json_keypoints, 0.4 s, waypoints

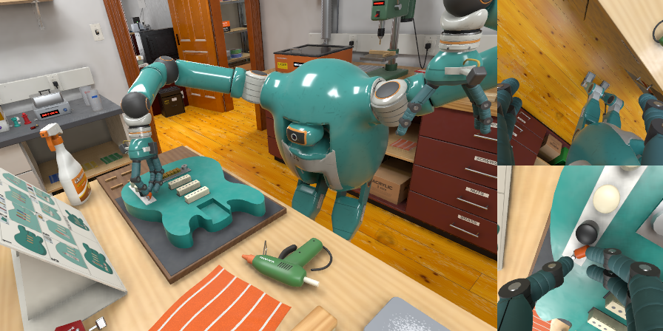R 580 -268 956, 23 15 -96, -93 -26 -27, 13, tips 0 -16 146, 12 14 146, -12 14 146. L 287 380 1134, 0 1 -100, 50 -87 0, 126, tips 0 75 145, 12 -74 147, -12 -74 147. Base. Camera 959 438 1397, -67 -57 -48, -60 79 -11
{"right": {"points": [551.8, -286.5, 1070.9, 595.2, -263.7, 960.1, 564.6, -272.3, 951.2], "thumb": [0.0, -15.9, 145.9], "index": [11.5, 14.0, 146.2], "middle": [-11.5, 14.4, 146.3]}, "left": {"points": [286.7, 379.1, 1254.1, 323.2, 316.4, 1133.8, 250.4, 443.1, 1134.5], "thumb": [0.0, 75.1, 145.4], "index": [11.5, -74.0, 146.6], "middle": [-11.5, -74.0, 146.6]}, "base": [0.0, 0.0, 0.000]}

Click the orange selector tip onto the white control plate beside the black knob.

{"right": {"points": [553.1, -285.6, 1071.7, 596.7, -262.7, 961.0, 565.7, -271.4, 952.0], "thumb": [0.0, -15.6, 145.8], "index": [11.5, 14.3, 146.3], "middle": [-11.5, 14.7, 146.3]}, "base": [-0.1, 0.0, 0.000]}
